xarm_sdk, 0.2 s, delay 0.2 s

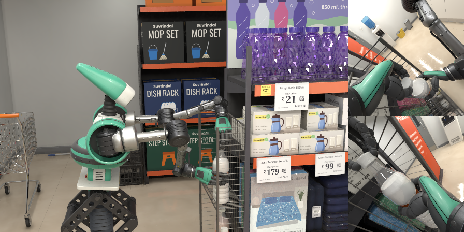R 580 -48 145, 94 27 -21, 27 -96 0, 56, tips 16 16 124, 21 89 128, 4 86 125, -13 87 122, -27 89 109. L 562 -54 293, 1 -1 -100, 17 99 -1, 28, tips 14 -24 124, 21 -66 125, 4 -69 125, -12 -61 122, -27 -63 109. Camera 119 -1809 832, 12 97 -21, 99 -13 -2
right.set_servo_cartesian([580.2, -47.8, 145.2, -178.8, -77.6, 14.6])
right.set_gripper_position(499)
right.move_thumb(16.1, 16.1, 123.8)
right.move_index(20.7, 89.4, 127.7)
right.move_middle(3.7, 85.5, 124.9)
right.move_ring(-12.7, 87.2, 121.6)
right.move_little(-27.4, 88.6, 109.3)
left.set_servo_cartesian([562.4, -54.1, 292.8, -179.6, 0.4, 170.1])
left.set_gripper_position(251)
left.move_thumb(14.3, -24.1, 124.4)
left.move_index(20.7, -66.3, 125.4)
left.move_middle(3.9, -68.6, 125.4)
left.move_ring(-12.4, -61.5, 121.7)
left.move_little(-27.5, -63.2, 109.0)

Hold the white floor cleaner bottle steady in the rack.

right.set_servo_cartesian([580.5, -47.8, 145.2, -177.1, -77.7, 13.1])
right.set_gripper_position(367)
right.move_thumb(16.1, 46.1, 116.9)
right.move_index(20.7, 81.7, 128.4)
right.move_middle(3.9, 71.7, 122.8)
right.move_ring(-12.6, 83.4, 121.5)
right.move_little(-27.6, 88.7, 109.1)
left.set_servo_cartesian([567.4, -52.7, 291.5, -179.8, 0.0, 204.8])
left.set_gripper_position(316)
left.move_thumb(14.7, -19.0, 124.2)
left.move_index(19.9, -72.5, 125.5)
left.move_middle(3.9, -74.7, 125.4)
left.move_ring(-12.4, -69.3, 121.7)
left.move_little(-27.5, -71.5, 109.1)
